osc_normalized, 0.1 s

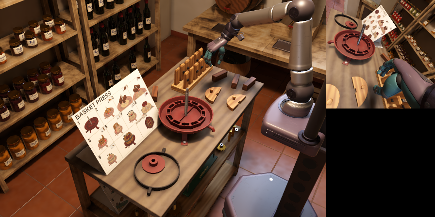R 505 -23 213, -5 3 -100, 61 79 -1, 34, tips 15 22 124, 24 70 125, 6 71 125, -10 40 66, -21 39 59. Base. Camera -141 1279 1119, 46 -61 -65, -80 -60 0

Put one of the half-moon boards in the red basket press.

[-0.007, -0.004, -0.145, 0.008, 0.006, 0.182, 0.54, 0.007, 0.063, -0.012, -0.006, -0.029, 0.000, 0.000, -0.027, -0.006, 0.000, 0.000, -0.012, -0.002, 0.000, -0.011, 0.000, 0.000, 0.000]
